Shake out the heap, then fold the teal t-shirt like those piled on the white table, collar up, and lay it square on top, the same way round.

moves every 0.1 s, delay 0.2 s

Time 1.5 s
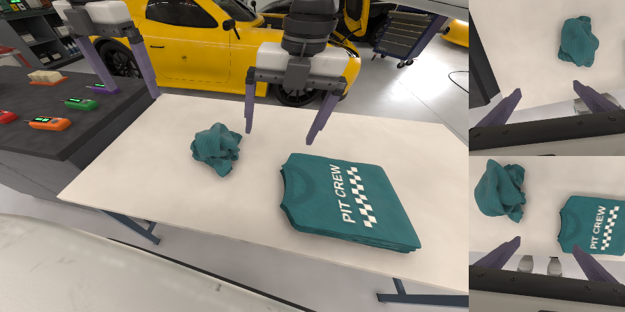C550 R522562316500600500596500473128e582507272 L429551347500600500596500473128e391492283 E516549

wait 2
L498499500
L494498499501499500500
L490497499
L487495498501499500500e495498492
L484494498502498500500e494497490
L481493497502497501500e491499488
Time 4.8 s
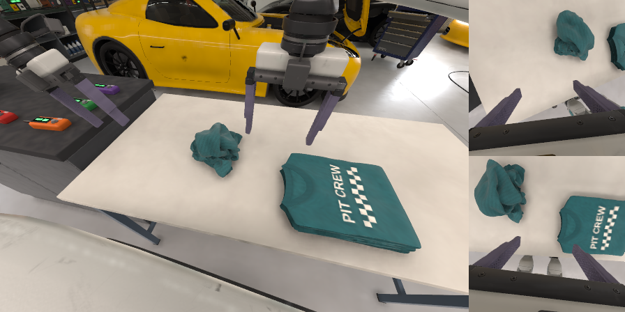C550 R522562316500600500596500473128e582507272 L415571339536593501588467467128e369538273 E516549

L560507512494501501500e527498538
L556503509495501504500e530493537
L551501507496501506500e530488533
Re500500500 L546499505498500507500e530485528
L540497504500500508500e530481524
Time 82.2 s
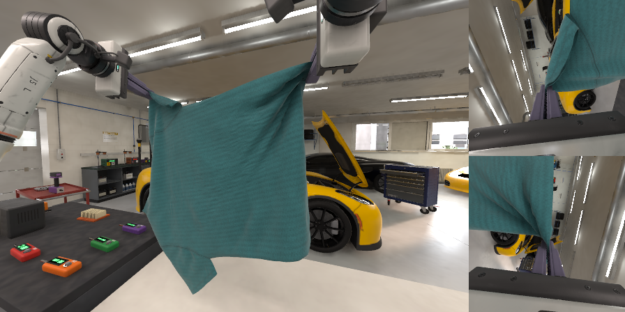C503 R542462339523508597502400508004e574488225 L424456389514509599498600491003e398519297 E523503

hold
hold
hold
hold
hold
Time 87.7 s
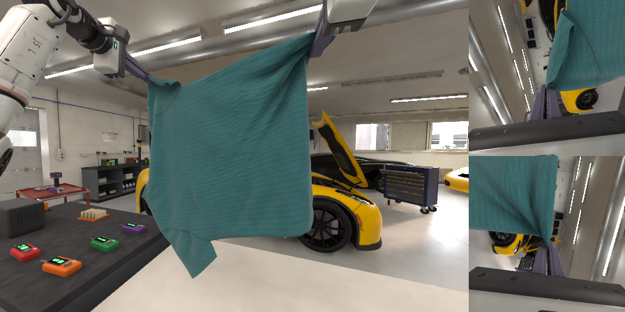C503 R544452338523508597502400508004e571487225 L423445390513508599498600492003e404512296 E523503

R501542499e517503493 L500543499
R500532499e512503496 L500534499
R500515500 L499517500
R501494500 L500495500
R501473499 L500474500
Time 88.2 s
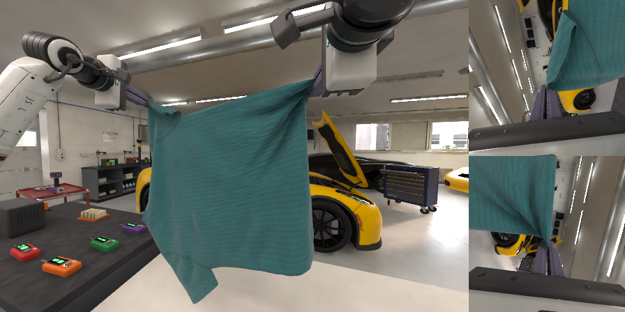C503 R543472338523508597502400508004e579489223 L423466390514508599498600492003e392527297 E523503

R500461499 L500461500
R500458499 L500457500
R500458500e478495504 L499457500
R500461500e476496505 L499461500
R499475499e484499504 L499476499
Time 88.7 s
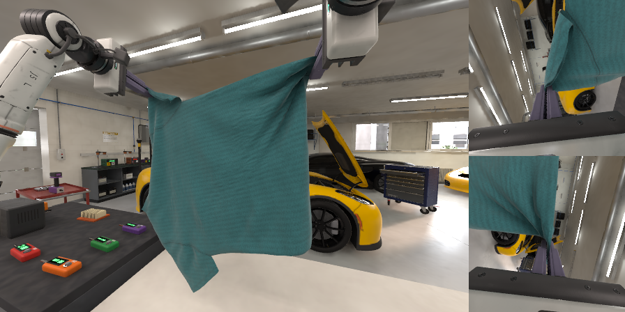C503 R544456338523509597502400509004e571487226 L423449390515509598498600491003e406510296 E523503

Re496500501
R501499501 L498500502
hold
hold
hold
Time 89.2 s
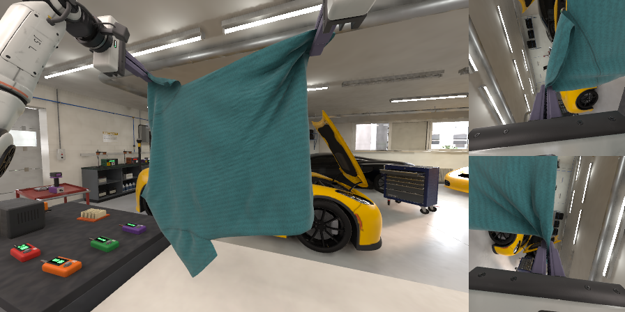C504 R543447338523509597502400508004e567487227 L423441390514508599498600492003e411504293 E523503

hold
hold
hold
hold
hold
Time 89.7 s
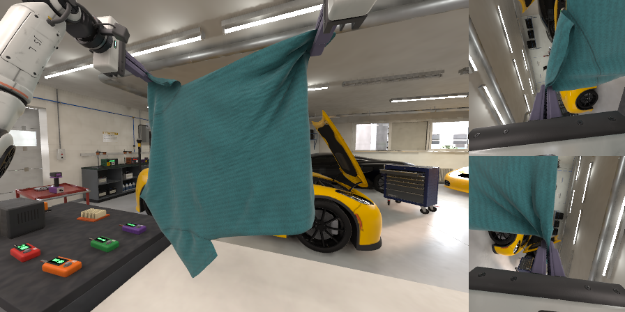C503 R544447338523509597502400508004e567487227 L423441390514509599498600492003e411504294 E523503

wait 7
E503502
E519515
E548538
E582566
E612591
E631606
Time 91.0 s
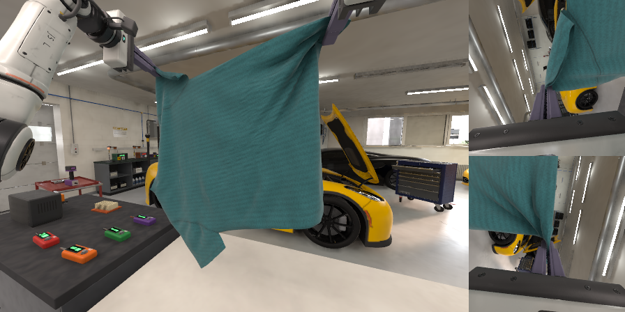C509 R556445332534508594503400508004e566484218 L442438397525509596497600492003e420502302 E529508

E637611
E628604
E606586
E573559
hold
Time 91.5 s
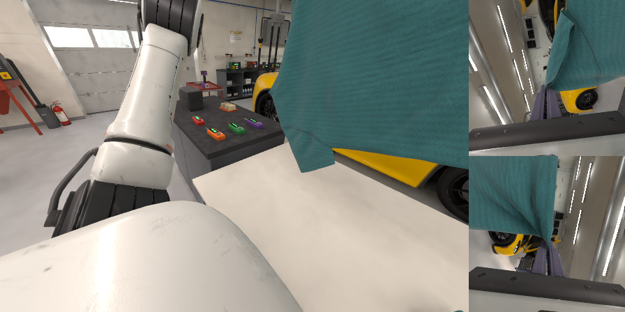C540 R611430272585509552507400505004e548470177 L562424394580509560493600495003e486487334 E569540

hold
hold
hold
hold
hold
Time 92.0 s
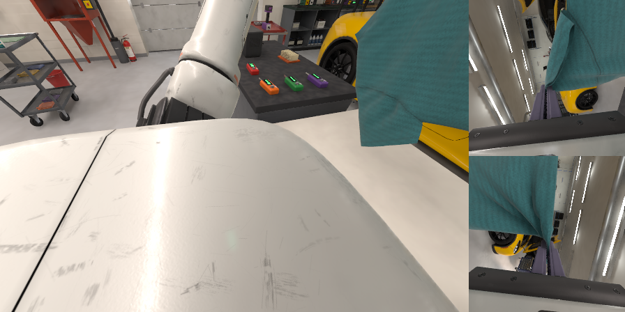C549 R618426251593509535508400503004e538466170 L593420381590509543492600497003e507483336 E580549

hold
E493498
E474493
E444484
E411475
E382467
E362462
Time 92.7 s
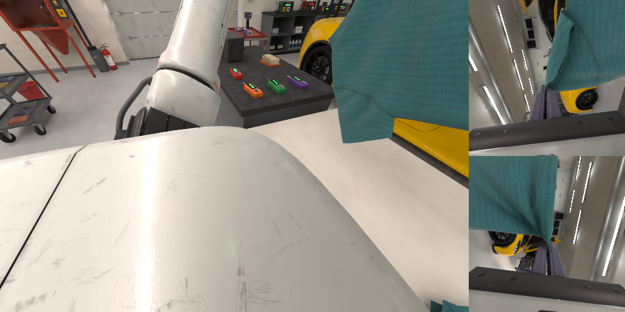C546 R611428274585509552507400505004e548467178 L562421396580509560493600495003e486484335 E568546

E351459
E352459
E363462
E384468
E414476
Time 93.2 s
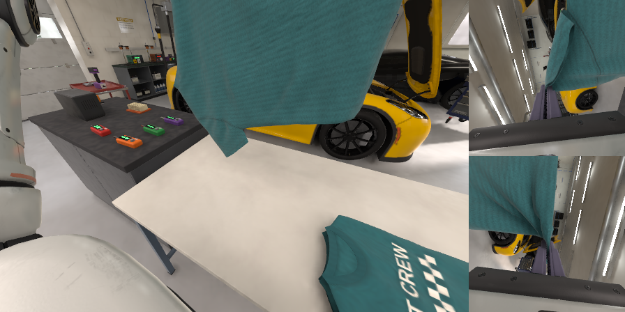C534 R546433337525509596502400508004e567473225 L426427391516509598498600492003e413490295 E524533

E449486
hold
hold
hold
hold
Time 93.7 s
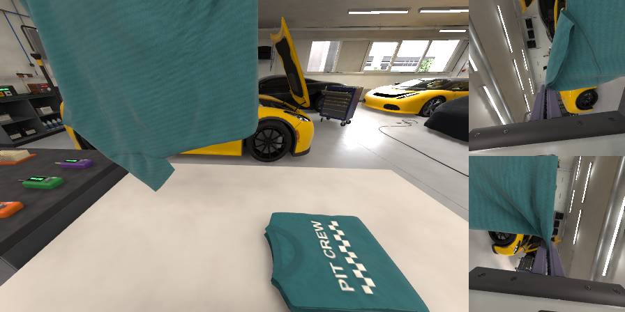C529 R510435346495509600499400508004e563475245 L379429362486509599501600491003e396492266 E507529

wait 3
B500500496
B499500488
B497500478
L501499501 B496500470
L502499500 B496500462
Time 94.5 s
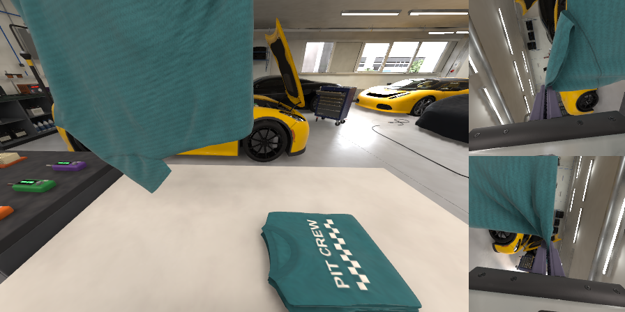C529 R510435346495509600499400509004e563475245 L379429362486509599501600491003e396492266 E507529

B495500454
R502500500 B494500446
B494501440
L501499500 B493501435
B493501430
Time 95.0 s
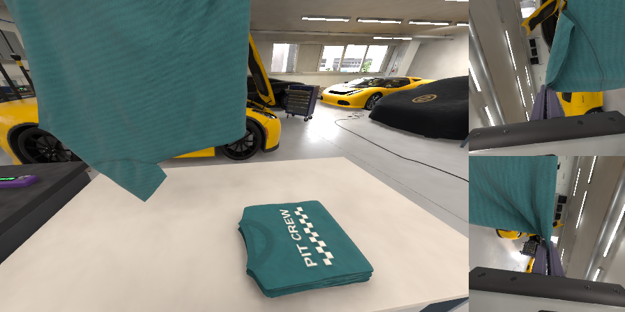C529 R510435346495508600499400508004e563475245 L379429362486509599501600491003e396492266 E507529

B492500426
L501499500 B492500422
B491500420
B491501419
B491501418
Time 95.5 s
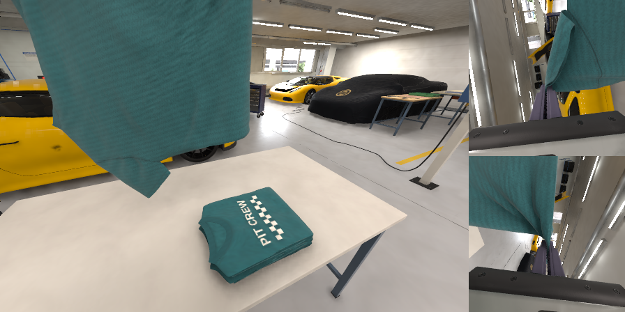C529 R510435346495508600500400508004e563475245 L380429362486509599501600491003e396492266 E507529

R500500499 B492501419
B492501421
B492501423
B492500426
B493500431
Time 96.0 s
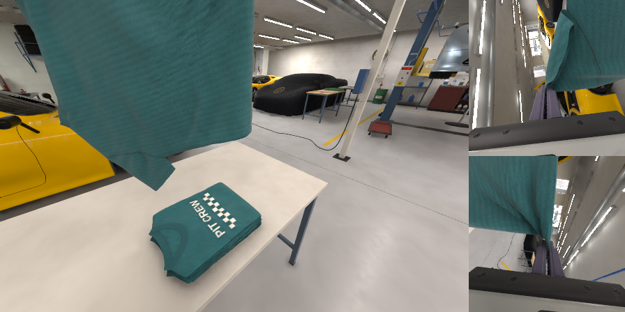C529 R510435346495508600500400508004e564475245 L380429362486509599501600491003e396492266 E507529

B493500437
B494501443
B494500449
R499499500 L499500499 B495500456
L499500499 B496500464
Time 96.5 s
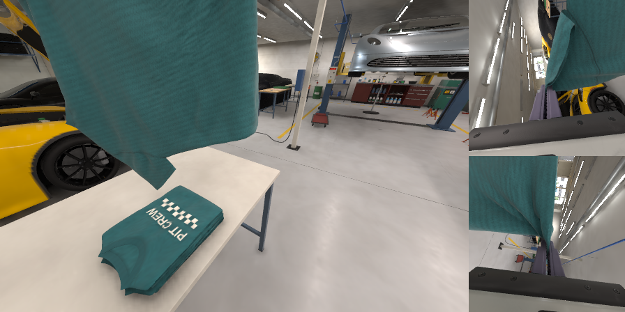C529 R510435346495508600500400508004e564475245 L380429362486508599501600492003e396492266 E507529

R499500500 B498500473
B498500482
L499500499 B499500491
R499500499 L498500498 B497500497
B489500500
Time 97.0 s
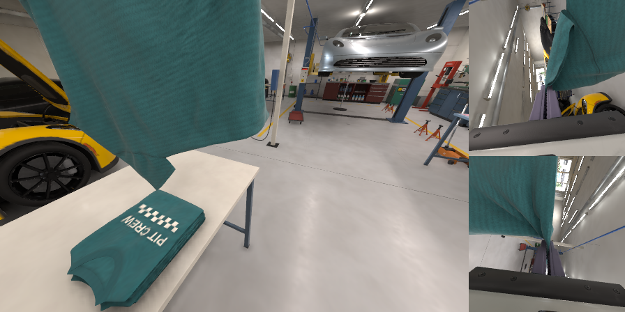C529 R510435346495508600500400508004e563475245 L379429362486508599501600492003e395492266 E507529

B478500501
L500498496500500500500 B466500500
B455500500
B447500500
R500499498 B441500501
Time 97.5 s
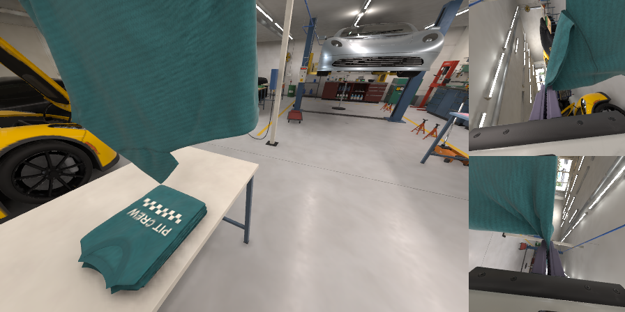C529 R510435346495509600500400509004e563475245 L379429362486509599501600491003e395492266 E507529

B437500501
B435500500
L500499499 B435500500
B437500501
B442500501
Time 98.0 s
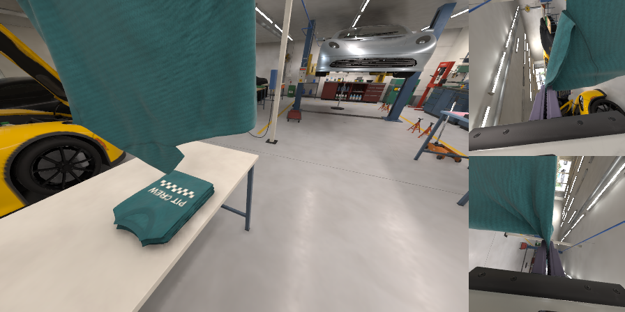C529 R510435346495508600500400508004e563475246 L379429362486509599501600491003e396492266 E507529

B450500500
B458500500
B468500500
B479500500
B490500501
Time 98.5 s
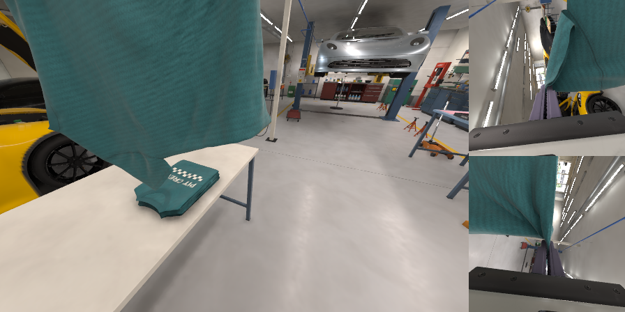C529 R510435346495508600500400508004e563475246 L379429362486509599501600491003e396492266 E507529

B498500504
B500500512
B498500522
R498499498 L498499498 B495500532
B494500541
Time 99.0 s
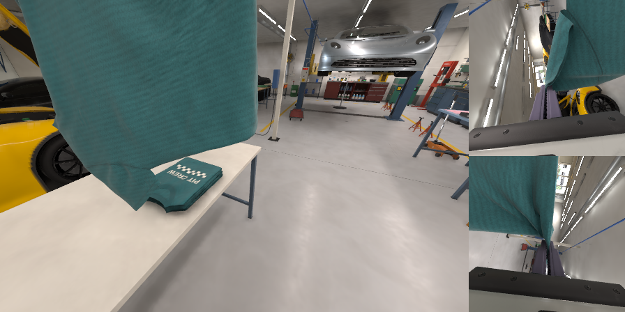C529 R510435346495509599500400509004e563475245 L379429362486509599501600491003e396492266 E507529

L498500498 B493500550
B492500558
R499500500500499500500 L499500499 B491499564
B491499570
B491499574
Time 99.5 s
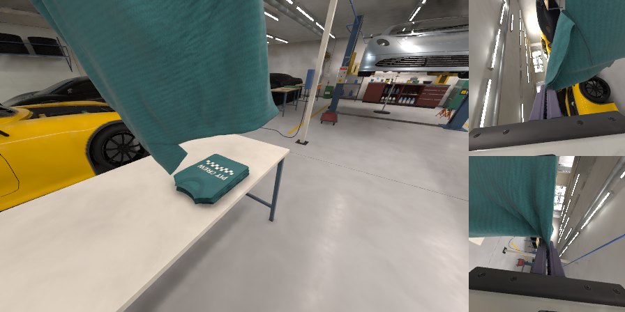C529 R509435346495509599499400509004e563475245 L379429362486509599501600491003e395492266 E507529

B490500577
R499500500 L499500500500499500500 B490500579
B490499581
B490499580
B490499577
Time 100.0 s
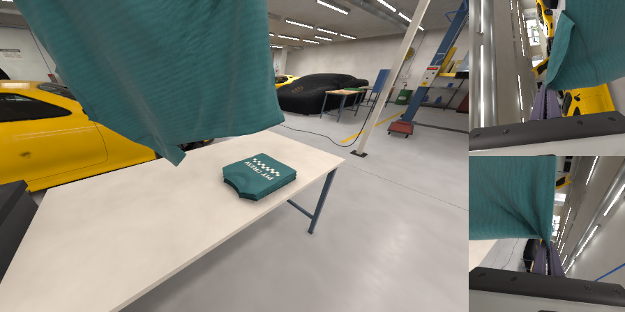C529 R509435346494509599499400509004e563475246 L378429361485509599501600491003e396492266 E507529

B490499574
B491499570
B492500564
B493500557
R501500500 B494500549
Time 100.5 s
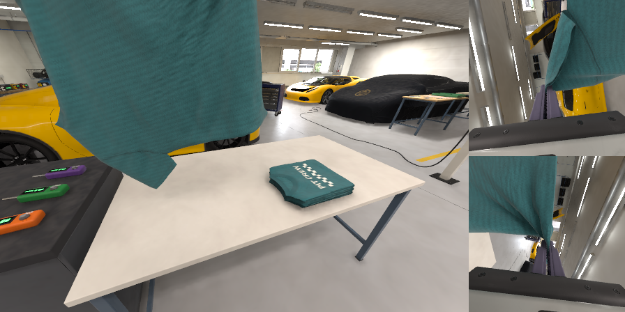C529 R509435346494508599499400508004e563475246 L378429361486509599501600491003e395492266 E507529

B495500541
L502499501 B496500532
R502500500 B497500522
B498500512
R503500500 L502500501500500500500
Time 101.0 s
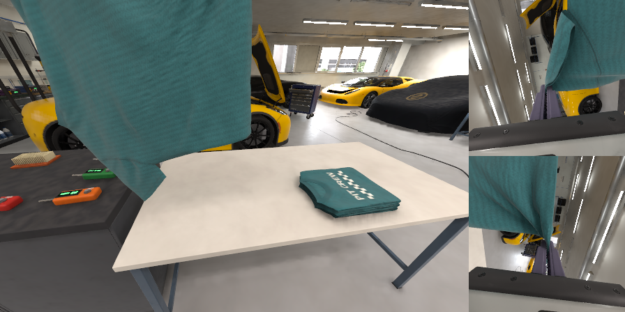C529 R509435346494508599499400508004e563475246 L379429362485509599501600491003e396492266 E507529

hold
hold
hold
hold
hold
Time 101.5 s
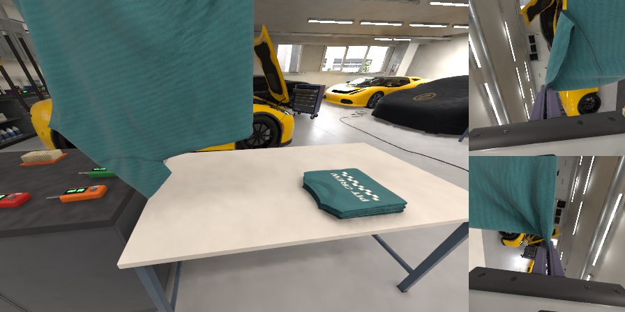C529 R510435346494508599499400508004e564475246 L379429362486509599501600491003e396492266 E507529

hold
L500500500
hold
hold
hold
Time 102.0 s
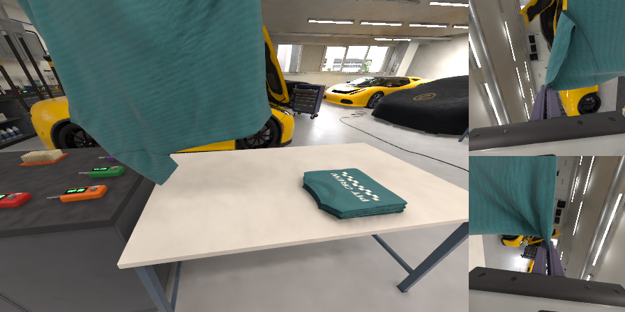C529 R510435346494508599499400508004e564475246 L379429362486509599501600491003e396492266 E507529

hold
hold
hold
hold
hold
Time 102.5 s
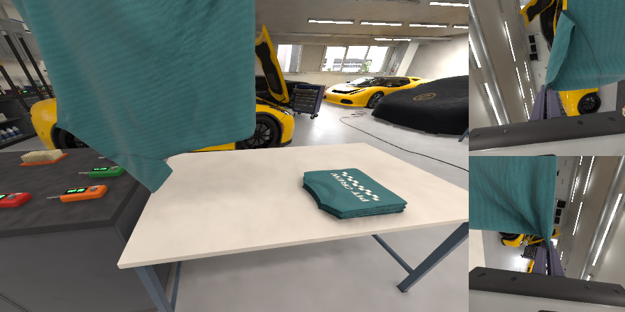C529 R510435346494508599499400508004e564475246 L379429362486509599501600491003e396492266 E507529

hold
hold
hold
hold
hold
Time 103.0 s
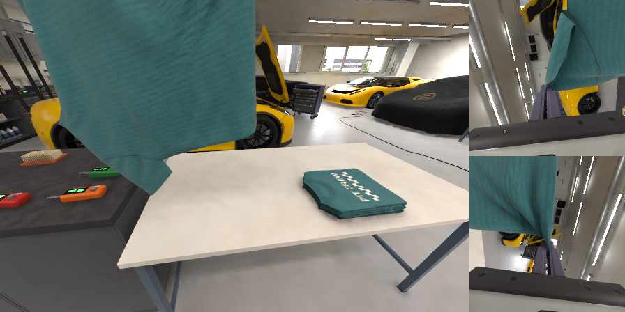C529 R510435346494508599499400508004e564475246 L379429362486509599501600491003e396492266 E507529

hold
hold
hold
hold
hold
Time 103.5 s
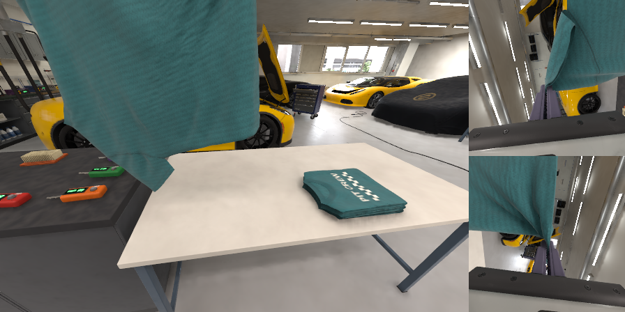C529 R510435346494508599499400508004e564475246 L379429362486509599501600491003e396492266 E507529

hold
hold
hold
hold
hold
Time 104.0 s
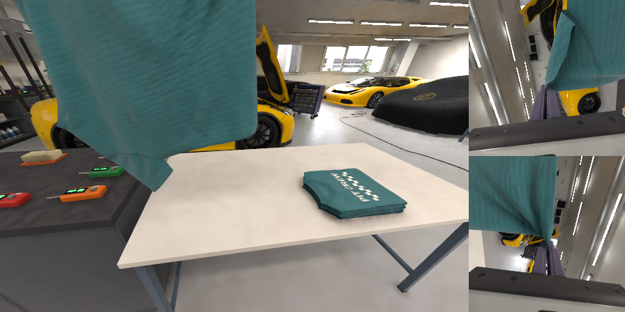C529 R510435346494508599499400508004e564475246 L379429362486509599501600491003e396492266 E507529

hold
hold
hold
hold
hold
